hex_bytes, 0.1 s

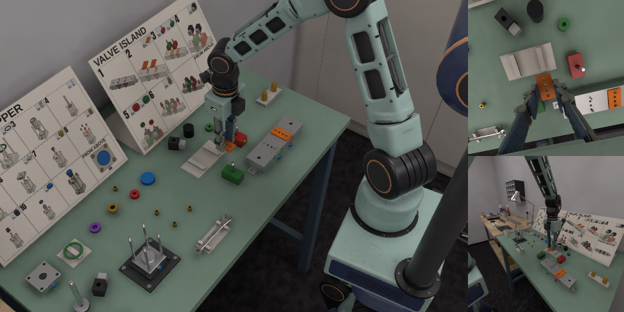R -21 1032 970, -1 100 1, 58 0 81, 29. Base. Camera 1115, 0 75 66, 100 0 0

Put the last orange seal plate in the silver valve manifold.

71E8EA7E38057FC80CD85800800800
